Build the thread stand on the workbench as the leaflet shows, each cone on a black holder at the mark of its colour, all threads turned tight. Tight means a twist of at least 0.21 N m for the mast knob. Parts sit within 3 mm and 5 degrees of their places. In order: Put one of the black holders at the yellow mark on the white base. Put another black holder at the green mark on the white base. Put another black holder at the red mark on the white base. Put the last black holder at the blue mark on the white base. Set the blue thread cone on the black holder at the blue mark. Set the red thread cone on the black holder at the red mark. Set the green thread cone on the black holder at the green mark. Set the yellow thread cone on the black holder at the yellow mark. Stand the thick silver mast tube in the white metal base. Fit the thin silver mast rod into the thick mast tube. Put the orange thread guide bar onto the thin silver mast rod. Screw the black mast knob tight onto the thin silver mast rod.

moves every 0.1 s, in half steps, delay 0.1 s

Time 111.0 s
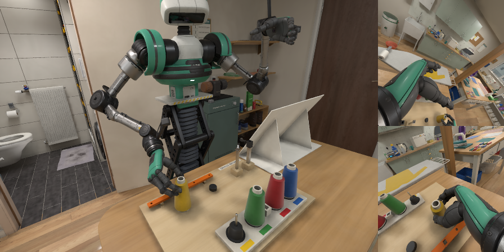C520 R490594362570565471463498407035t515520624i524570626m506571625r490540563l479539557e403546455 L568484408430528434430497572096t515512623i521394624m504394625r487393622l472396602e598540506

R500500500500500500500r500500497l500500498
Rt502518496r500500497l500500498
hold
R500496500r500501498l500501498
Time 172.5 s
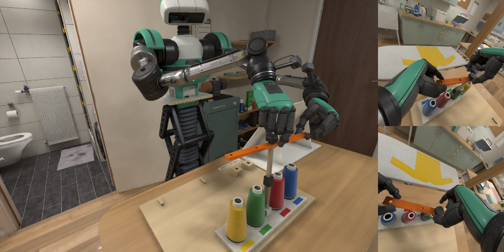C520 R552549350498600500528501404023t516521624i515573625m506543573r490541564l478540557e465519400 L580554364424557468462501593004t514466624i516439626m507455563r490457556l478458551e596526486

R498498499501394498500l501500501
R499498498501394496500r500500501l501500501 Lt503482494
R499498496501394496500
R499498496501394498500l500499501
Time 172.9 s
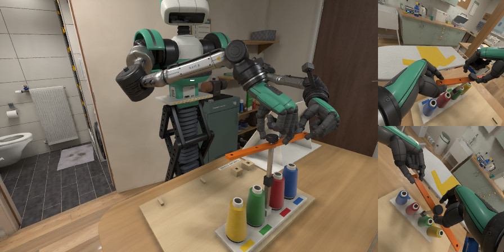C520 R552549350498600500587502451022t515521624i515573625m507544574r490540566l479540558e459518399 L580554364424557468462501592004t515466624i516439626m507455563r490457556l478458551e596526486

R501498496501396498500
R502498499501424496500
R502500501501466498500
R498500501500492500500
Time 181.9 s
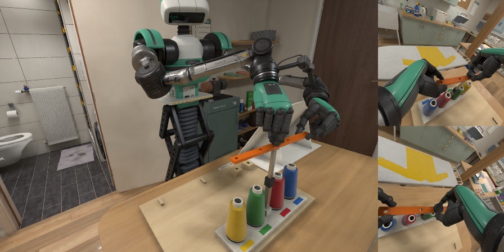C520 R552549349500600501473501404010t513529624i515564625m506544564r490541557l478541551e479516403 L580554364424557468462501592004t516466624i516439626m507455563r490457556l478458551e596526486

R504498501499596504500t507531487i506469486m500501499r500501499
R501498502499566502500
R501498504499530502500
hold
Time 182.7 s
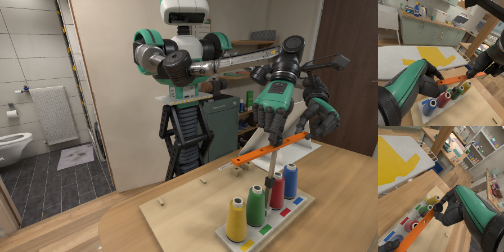C520 R552549349499600500432500427010t516529624i515564625m506545563r490542556l478541551e495510410 L580554364424557468462501592004t516466624i515439626m507455563r490457556l478458551e596526486

Rt501513496i502487496
Rt500499500i499500500r500499500
R500500500500498500500i498501500r500499501
Rt501499500i500501500
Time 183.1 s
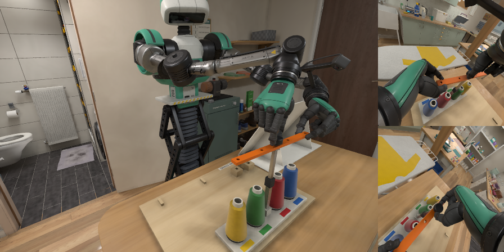C520 R552549349499600500432500427013t515527624i515567626m506545563r490542556l478541551e495510410 L580554364424557468462501592004t516466624i515439626m507455563r490457556l478458551e596526486

R499500502500490500500t501499500i501501500 Lt499483494
R499498502502478501500t501497500i501503500
R498498499502450501500t500494500i500506499m500499505r500499502l500500503
R498500501501420498500m500498507r500499506l500499503e409532459
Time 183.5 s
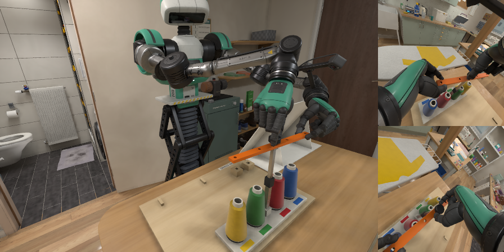C520 R552549349499600501441500419017t516525624i515569625m506545563r490542557l478541551e493511409 L580554364424557468462501592004t515466624i516439626m507455563r490457556l478458551e596526486

R495500503501400498500t499497500i499502500m500498507r500499506l501498506
R495500503501394498500i500500501m500500506r500499503
R498500501501394498500m500501504r500500502l500500503e403512476
R499500502501394498500m500500502r500500502l500500502
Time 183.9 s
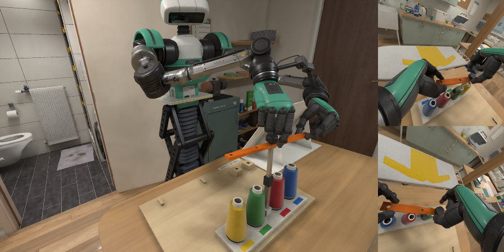C520 R552549349499600500518501402023t516520624i515573626m506543573r490540563l479539558e468518400 L580554364424557468462501593004t514466624i516439626m507455563r490457556l478458551e596526486

R499498502501394498500t499500501m500501502
R498498499501394498500r500500502
R499498498501394498500l500500501 Lt502483494
R499498498501394498500t500501500
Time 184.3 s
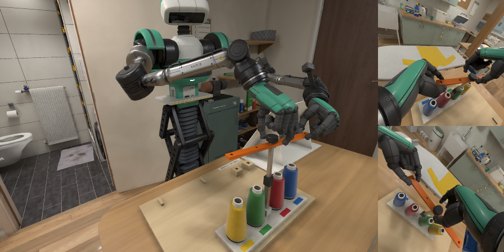C520 R552550350498600500582502442023t515520625i515573626m506544574r490540565l479539559e458518399 L580554364424557468462501592004t514466624i516439626m507455563r490457556l478458551e596526486

R499498496503394497500
R499498496503396497500
R502498499501424496500
R502498501501464498500
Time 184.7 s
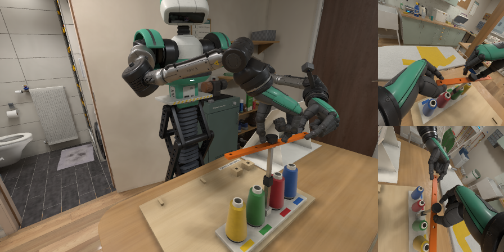C520 R552549349499600501600501508023t515521625i515573626m506544574r490540566l478539560e468514399 L580554364424557468462501592004t515466624i516439626m507455563r490457556l478458551e596526486

R499498502500492500500
hold
hold
hold
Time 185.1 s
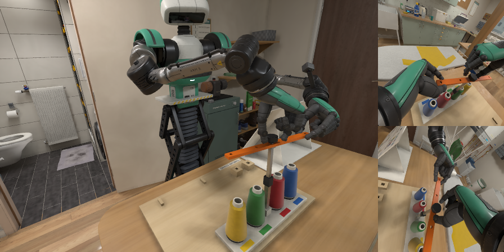C520 R552549350499600501599501512023t515521625i515573626m506544574r490540566l478539560e469514399 L580554364424557468462501593004t515466624i516439626m507455563r490457556l478458551e596526486

hold
R498502506
R493502512
Lt503483494
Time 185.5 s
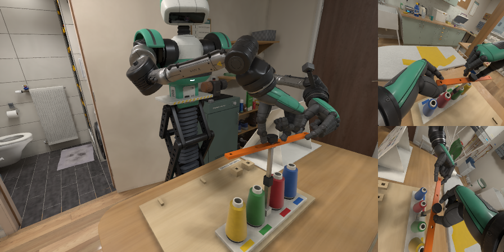C520 R551550351499600501599501512023t515521625i515573626m506544574r490540566l478539560e467515399 L581554364424557468462501593004t515466624i516439626m507455563r490457556l478458551e596526486

hold
hold
hold
Rt500504500i500496500
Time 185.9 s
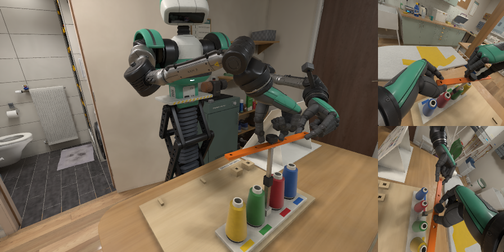C520 R551550351499600501599501512023t515521625i515573626m506544574r490540566l478539560e466515399 L580554364424557468462501593004t515466624i516439626m507455563r490457556l478458551e596526486

R501498502t500506500i500494500
R501498502500502500500t500506500i500494500
Rt500506500i500493500
Rt500506500i500494500
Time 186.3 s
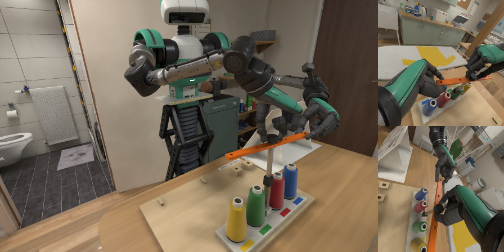C520 R551549351499600501599501511014t515526625i515567626m506544574r490540566l478539560e466515399 L580554364424557468462501593004t515466624i516439626m507455563r490457556l478458551e596526486

R500498500500504500500t500502499i500497499
R500500500500512500500t501514495i502486495m500500498r500500499l501500499
R500500500500528500500t503527490i505474490m500500497r500500497l501500497
R500498500500558500500t504535485i506468485m500500497
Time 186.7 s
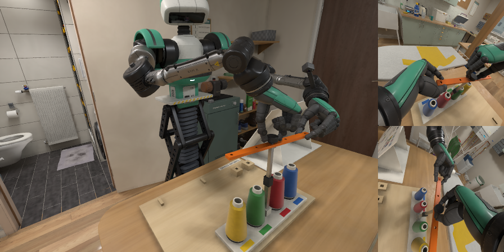C520 R551550351499600501600501504012t515528624i516565625m506544573r490540565l479539559e465515399 L580554364424557468462501593004t515466624i516439626m507455563r490457556l478458551e596526486

R500498500500588500500m500500497r500500497l500500497
R499498502500602500500t507533486m500500497r500500497e464502496
R501498502500604500500m500500497l500500498
R504498501499606502500m500500497r500500497l501501498
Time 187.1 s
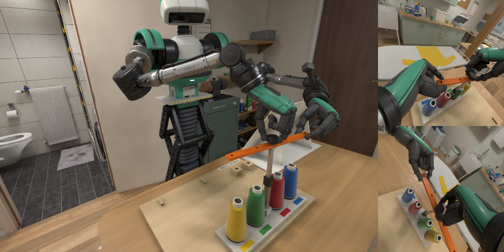C520 R551550351499600501583501445010t513529624i515564625m507544569r491540561l479539555e457518399 L580554364424557468462501593004t516466624i516439626m507455563r490457556l478458551e596526486

R504498499499606502500
R504498499499606502500i506469486m500500497r499501497l500501498
R503498497499606502500
R502498499499608502500m500500497l500500498e596484520
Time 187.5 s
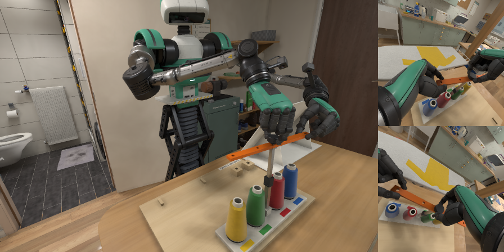C520 R552550350500600500512500401010t514529624i515564625m507544565r490541558l479541553e468518401 L580554364424557468462501592004t516466624i516439626m507455563r490457556l478458551e596525486

R502498499501606502500
R502498499501602502500m500501498r500501499l500501499
R502498499501596504500
R501498502501566504500
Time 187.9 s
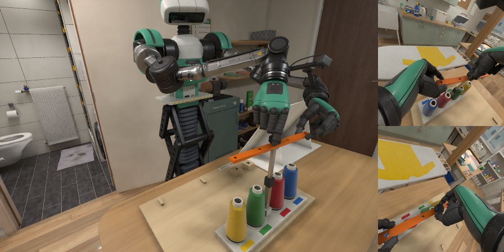C520 R552549349500600500442500419011t514529624i515564625m507545563r490542557l478542551e490512407 L580554364424557468462501592004t516466624i516439626m507455563r490457556l478458551e596525486

R501498504499530502500r500501499
hold
R498498501
hold
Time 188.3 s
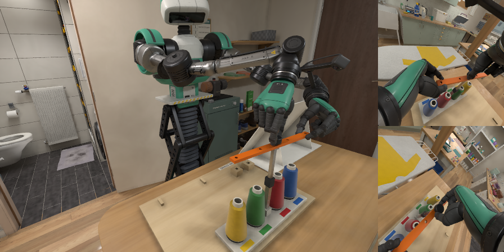C520 R552549350500600500432500427011t514529624i515564625m507545563r490542556l478542551e495510410 L580554364424557468462501592004t516466624i516439626m507455563r490457556l478458551e596525486

hold
R501498502
R501496504
hold
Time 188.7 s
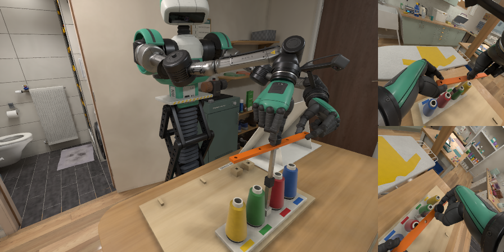C520 R552549350499600500432500427011t515529624i515564625m507545563r490542556l478542551e495510410 L581554364424557468462501592004t516466624i516439626m507455563r490457556l478458551e596525486

hold
Rt505529489i505471488
Rt502514496i502486496
R501498502500498500500t500499500i499500500
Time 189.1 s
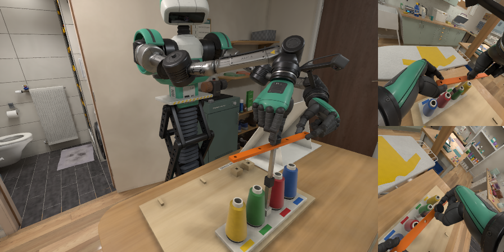C520 R552549350499600500432500427011t515529624i517565626m507545563r490542556l478542551e495510410 L580554364424557468462501592004t516466624i516439626m507455563r490457556l478458551e596525486

R501498502500496500500i499501500
R499498502502488501500t500498500i500501500
R498498499502472501500t500498500i500501500
R498500499500440500500t500496500i500502499e431524465
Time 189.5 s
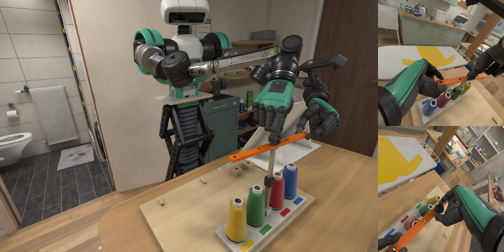C520 R552549350499600501437500422015t514527624i515568626m507545563r490542556l478542551e494511409 L581554364424557468462501593004t516466624i516439626m507455563r490457556l478458551e596525486

R498500501501412498500t500494500i500506499m500499505r500500503l501498502
R495500503501398498500t501495500i500505499m500499506r500499504l500499503
R497498503501394498500i500502500m500500506r500498507l500498506
R499500504501394498500m499500506r500500504e407506477
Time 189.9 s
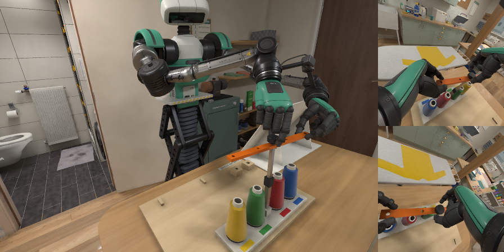C520 R552549350499600500495500400022t515521624i515573625m507544568r490542559l478540554e476516402 L580554364424557468462501593004t516466624i516439626m507455563r490457556l478458551e596526486

R499498502501394498500m499499505r500500503l500500503
R498498499501394498500m500500502r500500502l501500502
R498498499501394498500m500500502
R499500498502394499500r500500502
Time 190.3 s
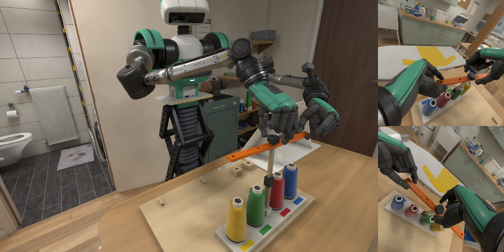C520 R552549351498600500573502432022t515521624i515573625m506544573r490541564l479539559e458517399 L580554364424557468462501593004t516466624i516439626m507455563r490457556l478458551e596526486

R497498495503394497500r500500502l500500501
R499498496501394496500r500499501
R501500496501402496500
R502498499501438496500
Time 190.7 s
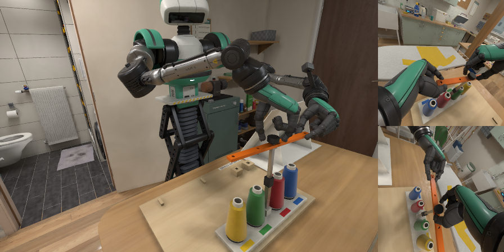C520 R552549350499600500600501501022t515521624i515573625m506544574r490540566l479539559e465514399 L580554364424557468462501592004t516466624i516439626m507455563r490457556l478458551e596526486

R502498501501476498500
Lt500483494
hold
hold
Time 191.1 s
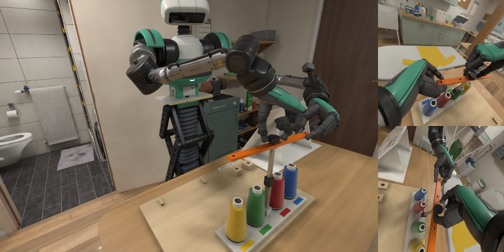C520 R552549350499600501599500512022t515521624i515573625m506544574r490540566l479539559e468513399 L580554364424557468462501593004t516466624i516439626m507455563r490457556l478458551e596526486

hold
R498502499
R499502498
hold
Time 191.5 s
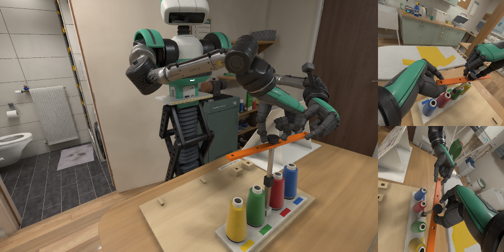C520 R552549350499600501599501511022t515521624i515573625m506544574r490540566l479539559e468514399 L580554364424557468462501593004t515466624i516439626m507455563r490457556l478458551e596526486

hold
hold
R497500503t500502500i500498500
R495500505t500505500i500496500
R495500505500502500500i500496500
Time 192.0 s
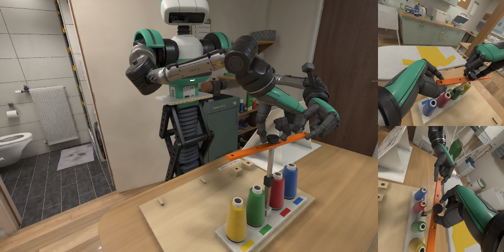C520 R552549350499600501599501511021t515522624i515572625m506544574r490540566l479539559e468514399 L580554364424557468462501593004t515466624i516439626m507455563r490457556l478458551e596526486

Rt500504500i500496500
R500498500t500503500i500496500
R500498500500504500500t500503500i500496500
R502498501500512500500t500504500i500498500
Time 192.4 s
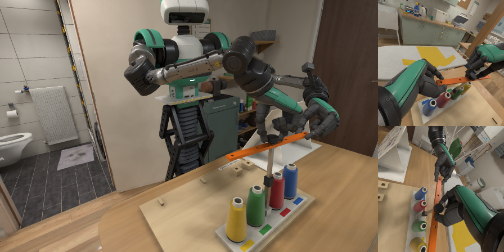C520 R551549350499600501599500510014t515527624i515568625m506544574r490540566l479539559e466514399 L580554364424557468462501593004t515466624i516439626m507455563r490457556l478458551e596526486

R500500500500528500500t500505499i500494499
R500500500499558502500t501515495i502484495m500500497r500501498l500500498
R499500502499588502500t503523492i504476491r500500497l501500497
R499498502500602500500t504524492i504476491m500500497r500500497
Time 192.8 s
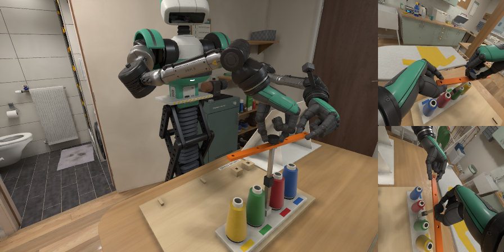C520 R551550350498600501595502470011t514529624i516565625m506544572r490541564l479539558e459517399 L580554364424557468462501593004t515466624i516439626m507455563r490457556l478458551e596526486

R501498502500604500500t505527490i504474490m500500497r500500497l501501497
R504498501500606500500t505530488i503472488m500500497r500500497e515496500
R504498501500606500500t507531487i501471487m500500497r500500497l500500498
R504498499499606502500t510531487m500500497r500500497l500500498
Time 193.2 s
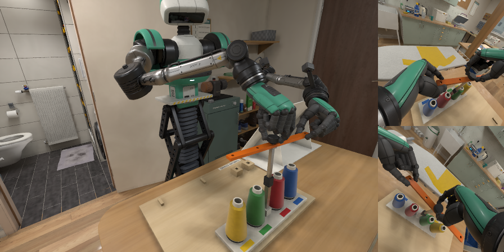C520 R551550350500600501548501412009t510529623i518564625m506544568r490540560l479540555e460517399 L580554364424557468462501593004t515466624i516439626m507455563r490457556l478458551e596526486

R502498499499606504500t511531487m500500497l500500498
R502498499499608504500i505472488m500500497r500501498l500501498
R502498499499606502500e604478528
R502498501499600502500t505531487m500501498r499501498l500501499
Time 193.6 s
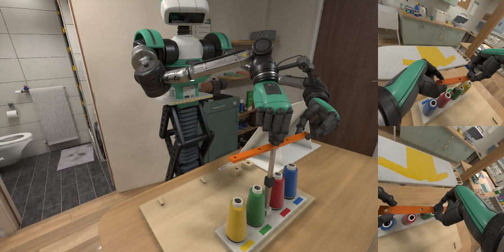C520 R552550349500600501482501402010t516529624i516565625m506544565r490541558l479541552e473517401 L580554364424557468462501592004t515466624i516439626m507455563r490457556l478458551e596526486

R502500501501592504500e606456543
R501500502501568504500
R499498502501532502500i504471487r500502499l500501499
hold
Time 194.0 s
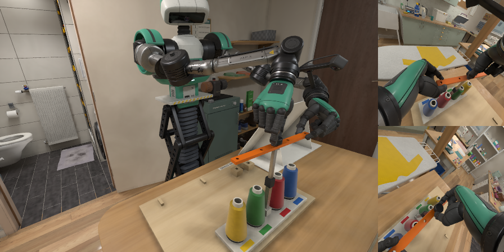C520 R552549350499600500433500426010t516529624i516565625m506545563r490541556l478541552e493509408 L581554364424557468462501592004t516466624i515439626m507455563r490457556l478458551e596526486

Rt504523492i502478492m500500499
Rt503515496i501487496m500501498r500501499l500500499
Rt503513496i502488496m500501499
Rt502513496
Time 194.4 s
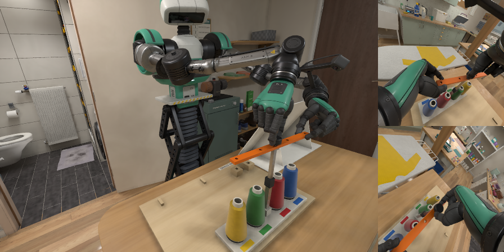C520 R552549349499600501432500427012t517529624i515565625m506545562r490543555l478542550e495509409 L580554364424557468462501592004t516466624i515439626m507455563r490457556l478458551e596526486

R501498502l501500500
hold
hold
Rt501512497
R499496502t501506499i501494499
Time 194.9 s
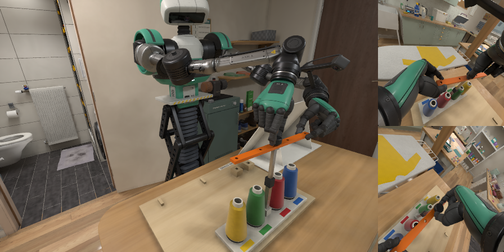C520 R552549350499600501432500427012t517529624i515566625m506546562r490544555l478542550e495509409 L580554364424557468462501592004t516466624i515439626m507455563r490457556l478458551e596525486

Rt501500500i500501500
Rt500499500
R500498500500498500500t500499500i500501500
R499498502500488500500t500498500i500501500e480500489
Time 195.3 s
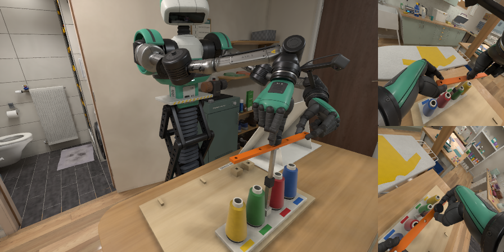C520 R552549350499600501433500426015t516527624i515568625m506546562r490544555l478542550e495509409 L580554364424557468462501592004t516466624i516439626m507455563r490457556l478458551e596525486

R498500501500472500500t500497500i500503500
R498500501500440500500i500503500
R498500501501412498500t500497500i500502500m500500501r500499501l500499501
R497500503501398498500t500497500m500499505r500498504l501498502
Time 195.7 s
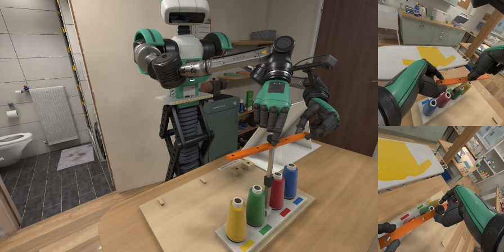C520 R552549350499600500458500409019t516524624i515571625m506546562r490544555l478542550e487511405 L580554364424557468462501593004t515466624i516439626m507455563r490457556l478458551e596526486

R497500503501394498500e399510469
R499498504502394499500m500499505r500499504l501498503
R499498502502394499500t499499500i500501500m500499505r500499504l500499504
R500498500501394498500m500499505r500499505
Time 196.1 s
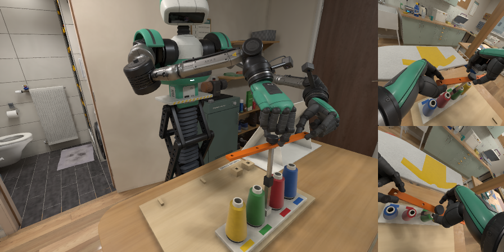C520 R552549350498600501533501405021t516522624i515571625m506544568r490541560l479539553e466514399 L580554364424557468462501593004t515466624i516439626m507455563r490457556l478458551e596525486

R500500500501394496500m500499504r500499505
R499498498501394496500m500500502r500500502l500500502
R499498496501394496500m500500502r500500502
R499498496501394496500l500500502
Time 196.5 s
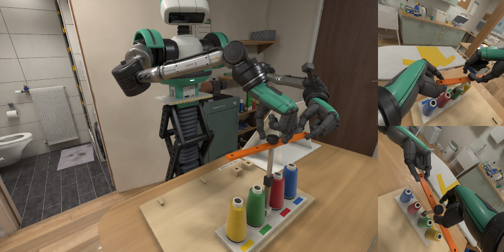C520 R551549350498600500593502464021t515522624i515573625m506543573r490540565l478539557e458514398 L580554364424557468462501593004t515466624i516439626m507455563r490457556l478458551e596525486

R502498499501402496500
R502498501501438498500l500500502
R502498501501476498500
Rl501500501
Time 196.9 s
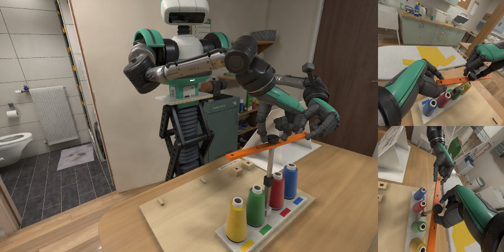C520 R552549350499600501599500511021t515522624i515573625m506543574r490540566l478539559e467512399 L581554364424557468462501592004t515466624i516439626m507455563r490457556l478458551e596525486

R498498501500500500500
hold
R500500500
hold
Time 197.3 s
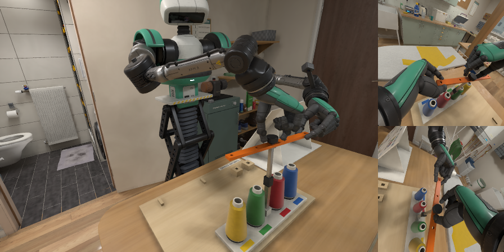C520 R552549350500600501599500511021t515522624i515573625m506543574r490540566l479539559e467512399 L580554364424557468462501593004t515466624i516439626m507455563r490457556l478458551e596525486

Rt500502500i500498500
R497500503t500504500i500495500
R495502505 Lt503483495i503517494
R495502503500502500500t500503500i500495500
